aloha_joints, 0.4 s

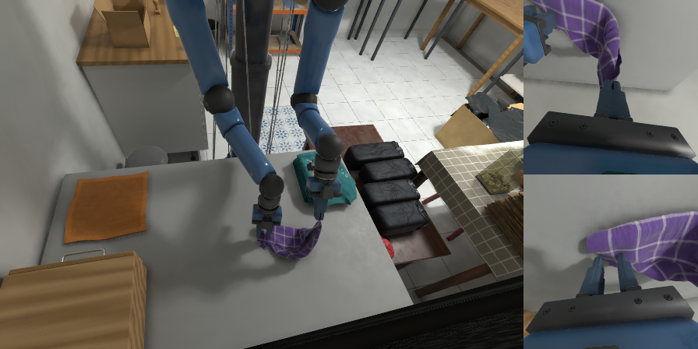R joints -39 31 46 -10 -65 41, 547 115 37, 27 1 -96, -3 100 0, 26. L joints 8 -2 114 1 -80 -1, 529 275 180, 53 6 -85, -11 99 0, 2. Torso joints 763. Base. Camera 921 42 900, -59 5 -81, -6 99 10
[0.139, -0.031, 1.989, 0.015, -1.396, -0.025, 0.02, -0.680, 0.550, 0.802, -0.183, -1.138, 0.711, 0.27, 0.763, 0.000, 0.000, 0.000]

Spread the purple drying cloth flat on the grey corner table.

[0.138, -0.030, 1.988, 0.014, -1.396, -0.025, 0.03, -0.681, 0.589, 0.669, -0.192, -1.045, 0.733, 0.24, 0.763, 0.000, 0.000, -0.001]
